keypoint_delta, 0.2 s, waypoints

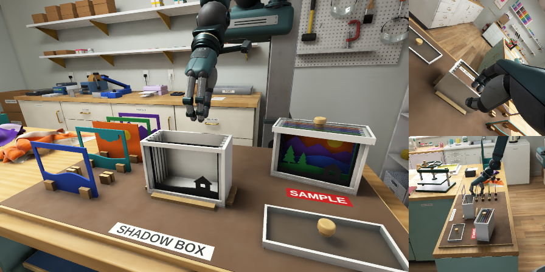R -8 97 409, -5 100 -8, -33 -9 -94, 26, tips 15 27 124, 21 68 126, 4 67 125. Base. Camera 263, -1 34 94, 100 3 0

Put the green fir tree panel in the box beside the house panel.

R516500545507501499500499492t500500500i500500500m500500500 B500500500
